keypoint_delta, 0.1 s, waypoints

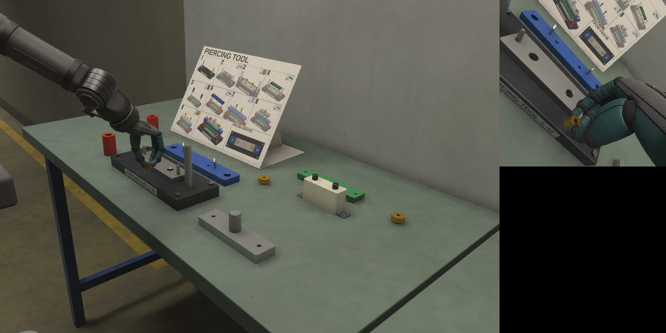R -225 410 957, 0 100 0, 75 0 66, 8, tips 13 30 104, 20 52 105, 5 48 105. Base. Camera 500, 1 40 92, 100 -2 0

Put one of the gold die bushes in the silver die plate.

R529492543505500505493501495t501512496i499492497m500495498 B501501500
